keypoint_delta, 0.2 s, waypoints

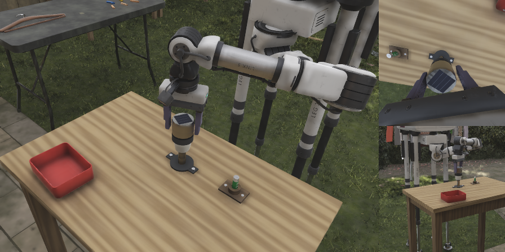R 1 505 658, 0 100 0, -97 -1 26, 67. Base. Camera 637, 2 61 79, 100 -4 0

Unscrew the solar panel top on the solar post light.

R500500501480499462520501534 B500500500
